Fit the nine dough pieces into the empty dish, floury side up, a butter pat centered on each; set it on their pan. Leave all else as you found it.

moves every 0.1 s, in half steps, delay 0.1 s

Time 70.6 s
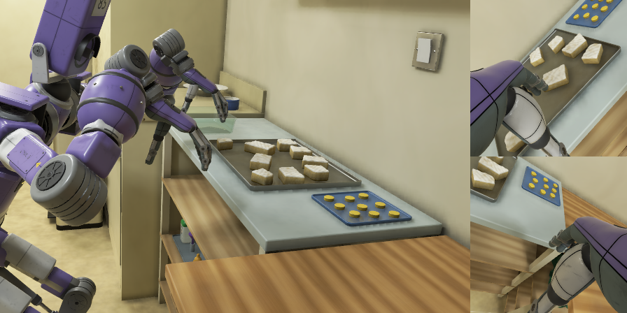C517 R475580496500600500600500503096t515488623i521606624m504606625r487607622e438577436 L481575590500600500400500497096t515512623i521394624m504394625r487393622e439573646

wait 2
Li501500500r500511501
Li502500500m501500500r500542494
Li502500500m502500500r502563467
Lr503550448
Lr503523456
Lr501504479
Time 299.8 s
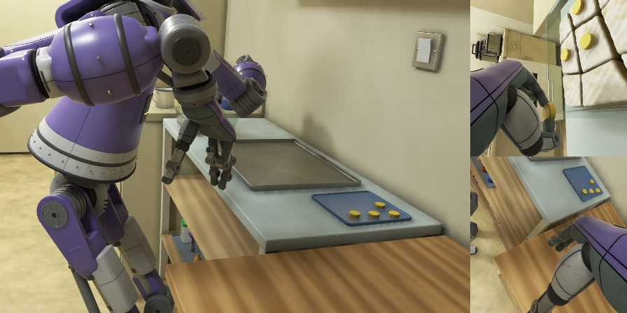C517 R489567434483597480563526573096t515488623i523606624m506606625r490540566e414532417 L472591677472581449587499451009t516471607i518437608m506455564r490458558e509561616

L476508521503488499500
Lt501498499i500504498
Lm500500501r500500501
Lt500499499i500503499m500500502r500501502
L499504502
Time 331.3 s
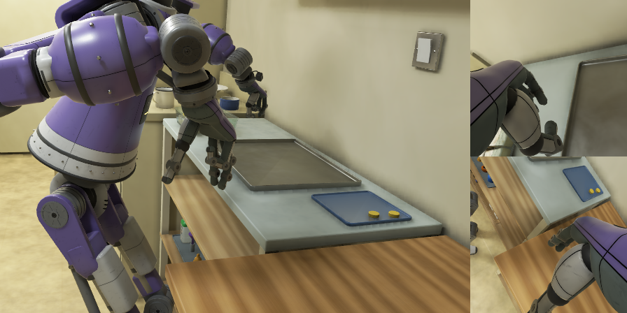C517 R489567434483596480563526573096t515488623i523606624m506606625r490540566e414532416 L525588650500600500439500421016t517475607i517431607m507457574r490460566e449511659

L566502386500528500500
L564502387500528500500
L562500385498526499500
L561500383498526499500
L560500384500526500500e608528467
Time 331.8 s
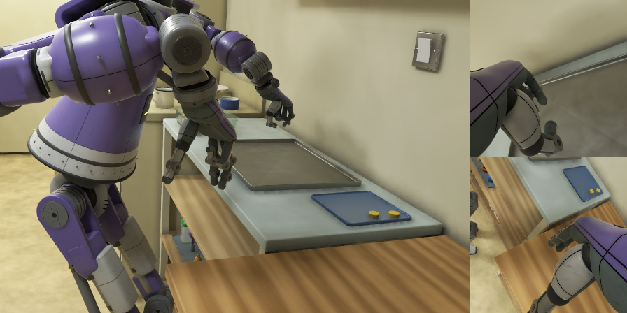C517 R489567434483596480563526573096t515488623i523606624m506606625r490540566e414532416 L543588619500600500421500439016t517475607i517431607m507457574r490460566e477520657

L558500383500528500500e608524456
L558500383500528500500e603522450
L554502383500526500500e599520440
L554498383498526499500e591516434
L553498380498528499500e585514428
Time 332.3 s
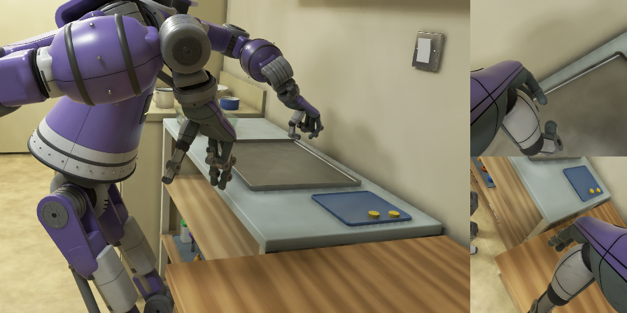C517 R489567434483596480563526573096t515488623i523606624m506606625r490540566e414532416 L557588590500600501409500458016t517475607i517431607m507457574r490460566e500525646

L553500380500528500500e579510424
L552500379500526500500
L551498381498526499500
L549500380498526499500
L548500382499526497500e548502408
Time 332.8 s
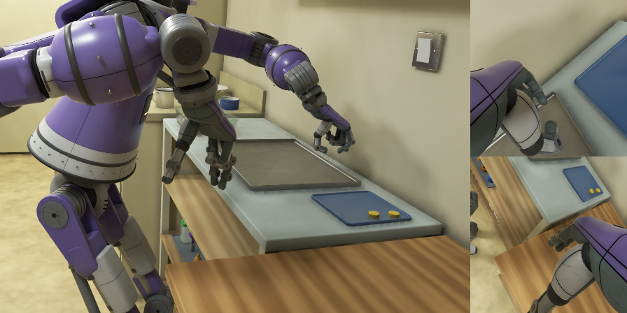C517 R489567434483596480563526573096t515488623i523606624m506606625r490540566e414532416 L573588554499600500401499485016t517475607i517431607m507457574r490460566e524529618

L548502382498528499500e541500405
L548506377498528499500e535504400
L545522387498524499500e524514402
L537550403498522499500e511528408
L530572423499518497500e502538419
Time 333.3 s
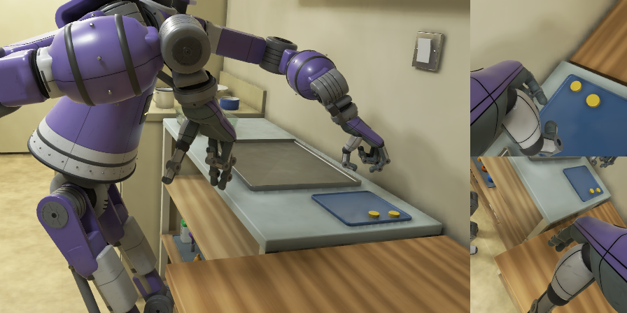C517 R489567434483596480563526573096t515488623i523606624m506606625r490540566e414532416 L585591522499600500400499510016t517475607i517431607m507457574r490460566e532531591

L521570450499512497500e496538441
L513552471498508499500e494530464
L507524488e495514485
hold
hold
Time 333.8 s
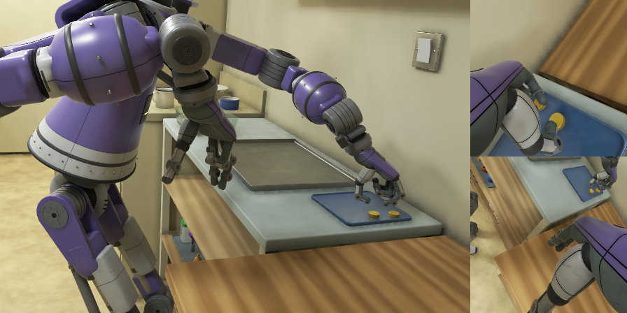C517 R489567434483597480563526573096t515488623i523606624m506606625r490540566e414532416 L589604511499600500402499518016t517475607i517431607m507457574r490460566e531537581

L501502503
hold
L502504501500502500500t500503500i500497500
L501512503500508500500
L501520503500514500500
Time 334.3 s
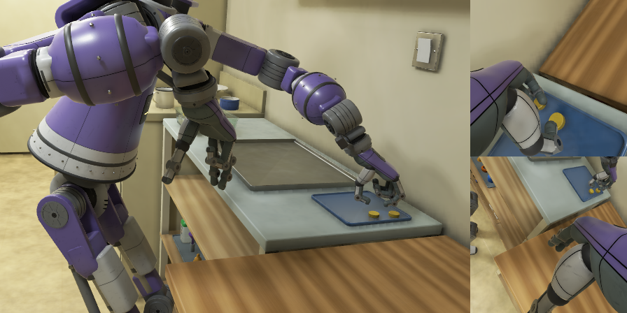C517 R489567434483597480563526573096t515488623i523606624m506606625r490540566e414532416 L589604511500600500402500519018t517476607i517430608m507457574r490460566e531538582

L501526503500514500500
L501526503500510500500
L500526500
L500522500
L500512500
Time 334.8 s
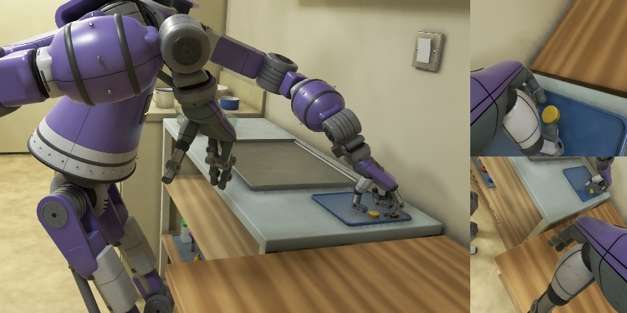C517 R489567434483597480563526573096t515488623i523606624m506606625r490540566e414532417 L590611512499600500404499528020t517478607i517428607m507457574r490460566e530541582

hold
L500506500500500500500i499499501
Lt499501500
Lt500496500i500503501
Lt500495500i500504501
hold
L497506501i500504501
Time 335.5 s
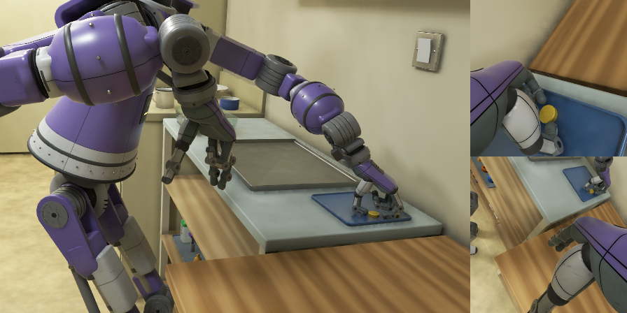C517 R489567434483597480563526573096t515488623i523606624m506606625r490540566e414532416 L590612512500600500404500528015t517475606i517432607m507457574r490460566e530541582

Li500504501
Lt501498500i501504501
Lt501497500i501504501
Li500502501
L497504501t500499500i500501500
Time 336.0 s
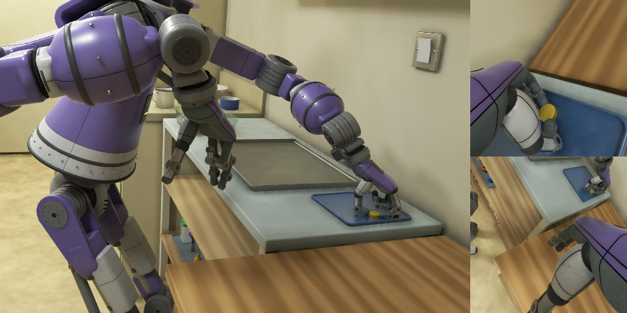C517 R489567434483597480563526573096t515488623i523606624m506606625r490540566e414532416 L590612512500600500404500528010t517472606i518437607m507457574r490460566e530541582

L497502501t500498499i500503499m500500497r500500497
L499500502
L500494500t500497499i500504499m500500497r500500497
L500488500m500500497r500500497
L500480500m500500497
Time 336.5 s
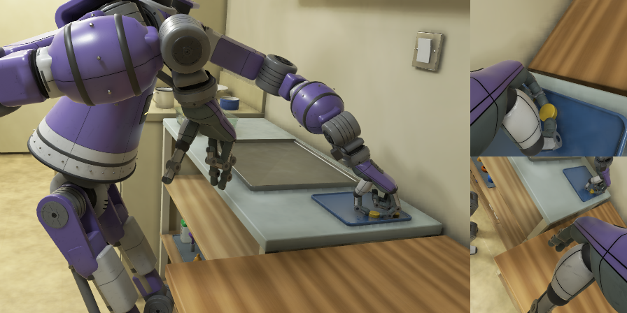C517 R489567434483597480563526573096t515488623i523606624m506606625r490540566e414532416 L590611512500600500404500528009t518471606i518436608m507457571r490460562e530541582

L500472500i501505498m500500497r500500497
L500470500e506478506
L500484500m500500497r500499498
hold
hold
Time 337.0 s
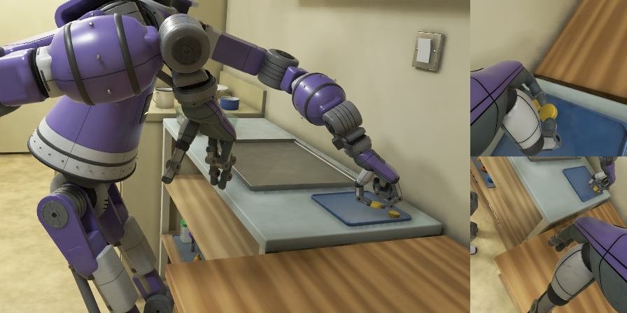C517 R489567434483597480563526573096t515488623i523606624m506606625r490540566e414532416 L590605512500600500404500528009t518471607i518436608m507457567r490460559e531537583

Lm500499499r499499499
L500492500
L500466500
L498440508
L488422528
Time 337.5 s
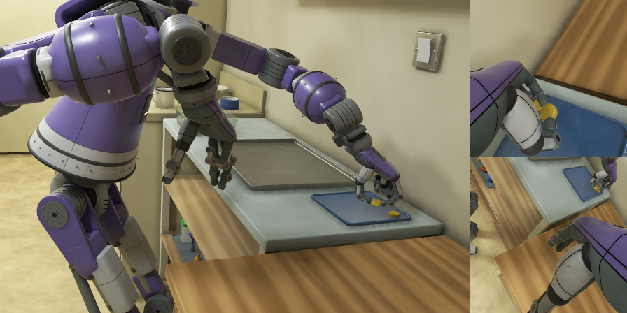C517 R489567434483597480563526573096t515488623i523606624m506606625r490540566e414532417 L590600512500600500404500528010t518471607i518436608m507456565r489458557e532534586

L475424553500498500500e502456571
L461454584500496500500e491468597
L449488607502496501500e474486613
L446502617501496503500e460494616
L445500619499496502500e450492615
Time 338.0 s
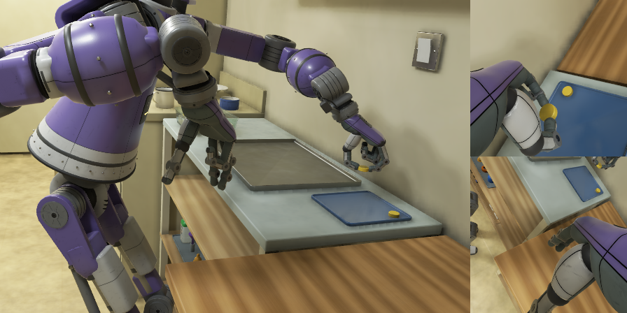C517 R489567434483597480563526573096t515488623i523606624m506606625r490540566e414532417 L580588532501600500403501525010t518471607i518436608m507456565r489458557e527527612

L443504618501494503500e441492609
L442502617e433490604
L442502617502496501500e421488600
L441504618502496501500e410486595
L441502614501494503500e404484587
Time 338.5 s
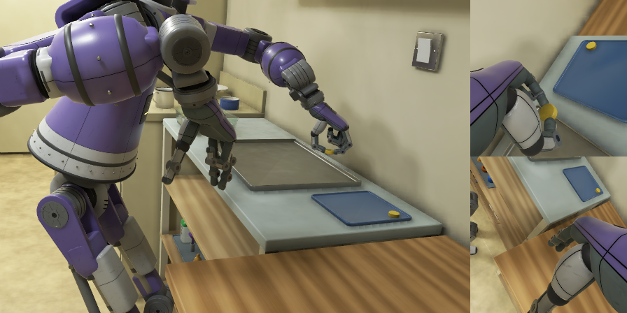C517 R489567434483597480563526573096t515488623i523606624m506606625r490540566e414532417 L565588564501600500402501521010t518471607i518436608m507456565r489458557e508524639

L438502615499494502500e392482579
L439502610500496500500
L437502612502496501500
L435502612501496503500
L435500608499496502500
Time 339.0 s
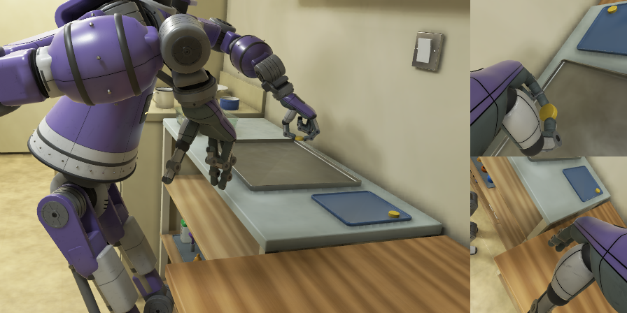C517 R489567434483597480563526573096t515488623i523606624m506606625r490540566e414532417 L548588594501600500401500517010t518471607i518436608m507456565r489458557e476519657

L431502610499494502500
L431500608500494500500e368470507
L432500606502496501500
L432500606499496502500
L429502607499494502500
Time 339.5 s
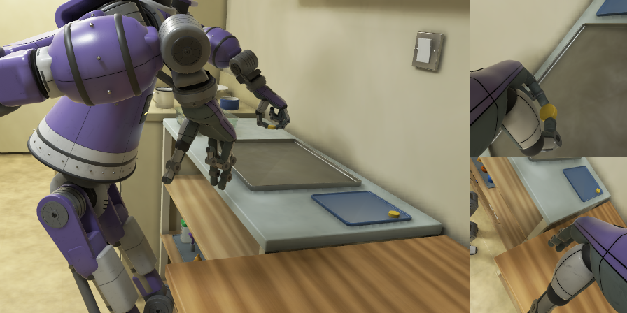C517 R489567434483597480563526573096t515488623i523606624m506606625r490540566e414532417 L532588621500600500401500513010t518471607i518436608m507456565r489458557e447512659

L428502604
L432502594500496500500e453438474
L434500594502496501500e459450475
L437498593502496501500e449488476
L433498595502496501500e429530474
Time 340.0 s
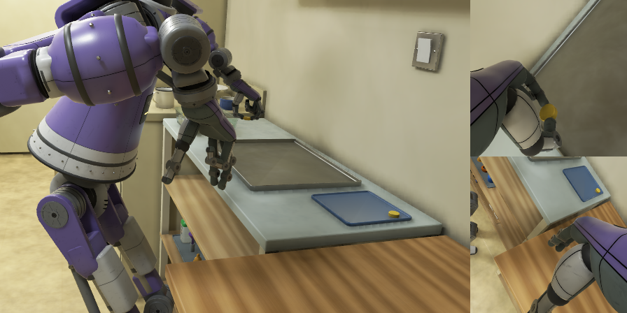C517 R489567434483597480563526573096t515488623i523606624m506606625r490540566e414532417 L511588651500600500400500508010t518471607i518437608m507456565r489458557e426497651

L429500595500496500500
L425502597500496500500
L426508596
L428518592500498500500
L444522574500496500500
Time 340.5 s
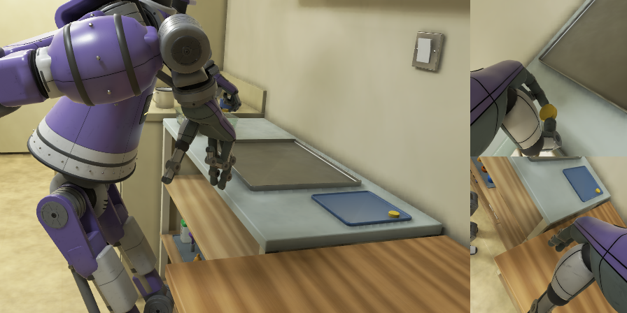C517 R489567434483597480563526573096t515488623i523606624m506606625r490540566e414532417 L491589677500600500400500504010t518471607i518437608m507456565r489458557e410512645

L459522552
L478516529
hold
hold
L500500500
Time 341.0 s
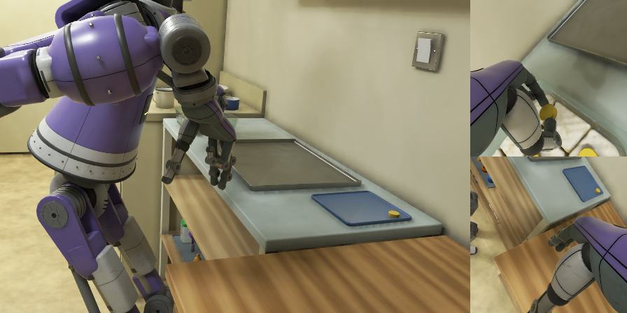C517 R489567434483597480563526573096t515488623i523606624m506606625r490540566e414532416 L484593687500600500400500502010t518471607i518437608m507456565r489458557e410517644

hold
L501512503
L501530503
L501540503
L500540500
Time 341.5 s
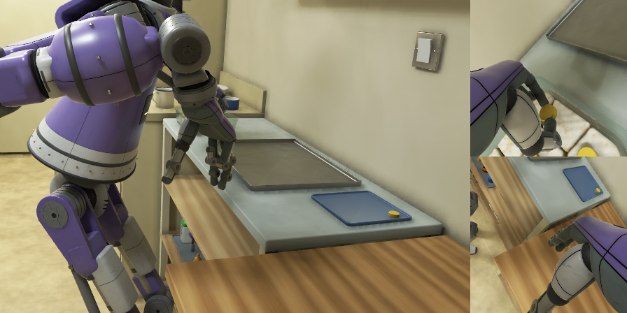C517 R489567434483597480563526573096t515488623i523606624m506606625r490540566e414532416 L484597687500600500400500502010t518471607i518437608m507456565r489458557e411520645

L500532500
L500522500
L500514500t499498499
hold
hold
